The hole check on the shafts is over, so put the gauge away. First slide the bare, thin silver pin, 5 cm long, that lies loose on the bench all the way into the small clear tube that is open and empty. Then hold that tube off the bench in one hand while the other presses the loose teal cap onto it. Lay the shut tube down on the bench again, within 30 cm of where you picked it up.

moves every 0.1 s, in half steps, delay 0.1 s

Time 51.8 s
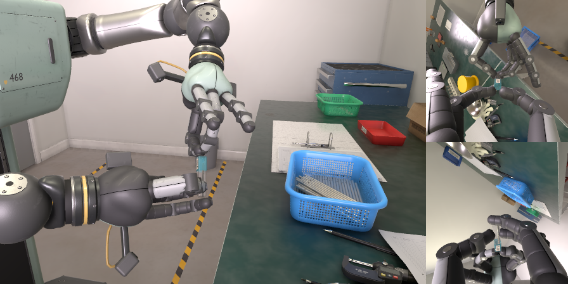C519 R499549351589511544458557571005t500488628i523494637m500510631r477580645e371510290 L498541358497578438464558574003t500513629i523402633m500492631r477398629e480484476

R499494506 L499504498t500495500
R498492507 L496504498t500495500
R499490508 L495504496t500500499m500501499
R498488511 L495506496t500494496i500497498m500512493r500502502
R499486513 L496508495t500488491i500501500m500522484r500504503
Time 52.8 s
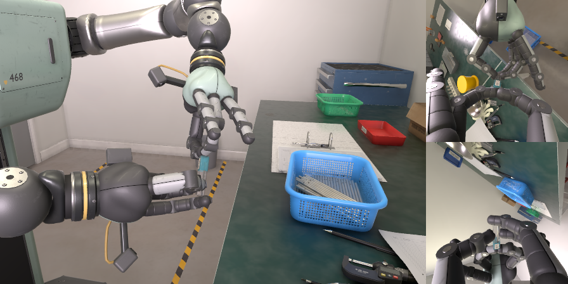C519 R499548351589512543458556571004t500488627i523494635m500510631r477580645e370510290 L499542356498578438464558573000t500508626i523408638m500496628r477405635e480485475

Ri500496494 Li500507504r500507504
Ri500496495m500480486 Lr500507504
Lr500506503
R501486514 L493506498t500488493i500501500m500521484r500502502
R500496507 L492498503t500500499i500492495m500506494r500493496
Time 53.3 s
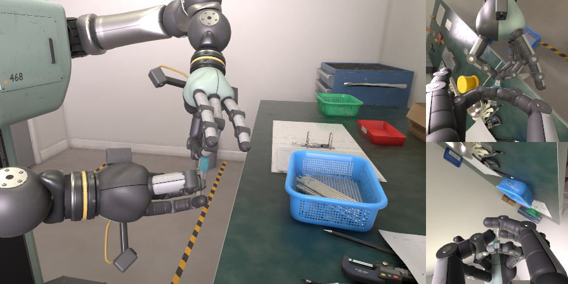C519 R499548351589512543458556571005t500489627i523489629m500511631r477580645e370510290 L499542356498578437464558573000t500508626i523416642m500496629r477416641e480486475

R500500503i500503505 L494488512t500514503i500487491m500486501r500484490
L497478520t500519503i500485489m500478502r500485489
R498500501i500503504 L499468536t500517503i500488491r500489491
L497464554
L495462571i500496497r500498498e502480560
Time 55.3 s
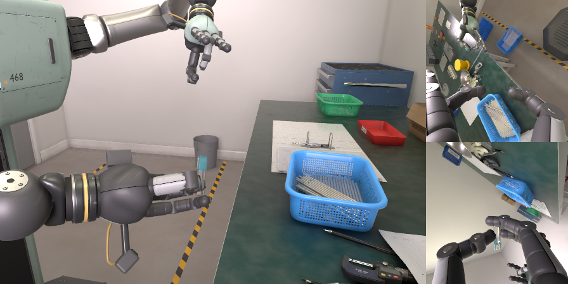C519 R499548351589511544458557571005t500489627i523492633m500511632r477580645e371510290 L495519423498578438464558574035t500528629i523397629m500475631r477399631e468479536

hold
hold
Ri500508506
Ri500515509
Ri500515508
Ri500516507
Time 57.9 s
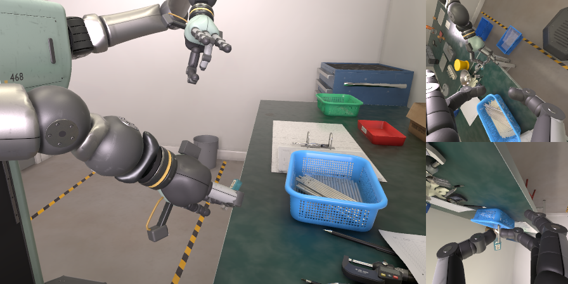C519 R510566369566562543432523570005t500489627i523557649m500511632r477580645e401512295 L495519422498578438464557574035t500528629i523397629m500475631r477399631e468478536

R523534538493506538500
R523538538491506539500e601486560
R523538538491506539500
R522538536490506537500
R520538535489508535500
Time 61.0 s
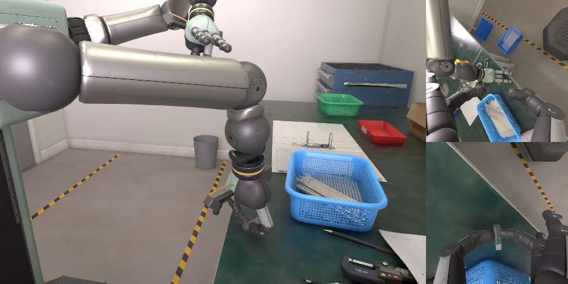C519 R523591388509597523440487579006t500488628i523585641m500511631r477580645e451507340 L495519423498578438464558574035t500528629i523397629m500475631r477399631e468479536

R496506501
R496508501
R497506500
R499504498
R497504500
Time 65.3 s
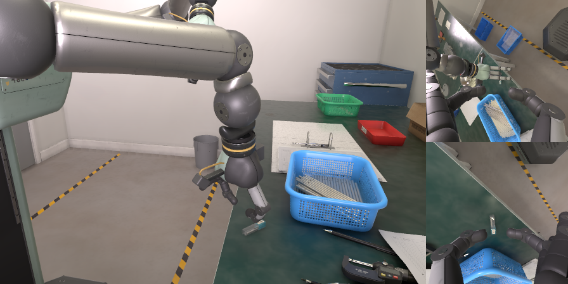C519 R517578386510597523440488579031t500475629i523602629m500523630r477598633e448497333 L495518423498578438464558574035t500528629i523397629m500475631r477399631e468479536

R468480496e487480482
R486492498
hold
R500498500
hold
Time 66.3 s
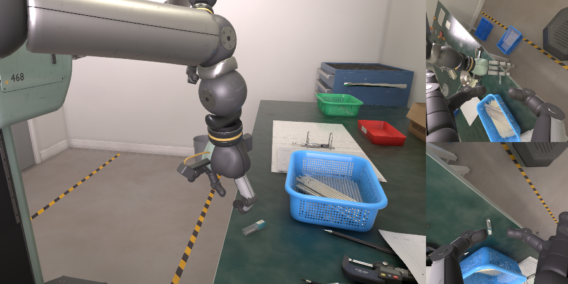C519 R512574385509597523440487579030t500475629i523602629m500523630r477598633e444492328 L495519423498578438464558574035t500528629i523397629m500475631r477399631e468479536

hold
hold
hold
hold
hold
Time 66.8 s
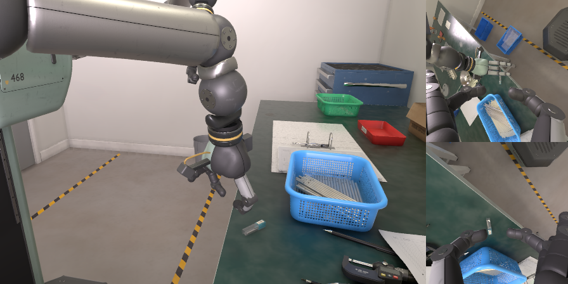C519 R512574385509597523440487579030t500475629i523602629m500523630r477598633e444492328 L495519423498578438464558574035t500528629i523397629m500475631r477399631e468479536

done
